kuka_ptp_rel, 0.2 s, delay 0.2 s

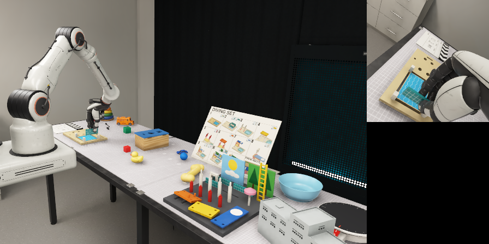R joints -28 39 98 49 52 -124, 519 416 85, -6 9 -99, -2 100 9, 1, tips 21 54 176, 33 77 177, 9 76 177, -15 61 79, -31 59 72. Torso joints 518. Base. Camera -280 -1204 587, 67 70 -25, 73 -68 3

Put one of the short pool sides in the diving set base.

PTP_REL {A1 -0.07, A2 0.48, A3 -0.28, A4 -0.29, A5 0.06, A6 0.10}
GRIP(0.0)
